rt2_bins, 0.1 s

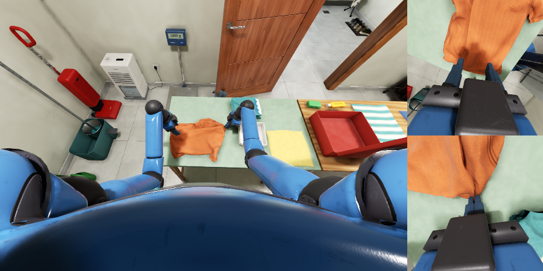R 576 -164 852, 0 34 -94, 100 0 0, 3. L 493 160 962, 8 -26 -96, -97 -26 -1, 53. Base. Head 0 63. Camera 93 0 1663, 45 0 -89, 0 -100 0

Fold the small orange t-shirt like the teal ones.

0 128 128 127 128 128 128 138 128 128 128 128 128 128 111 128 128 128 128 128
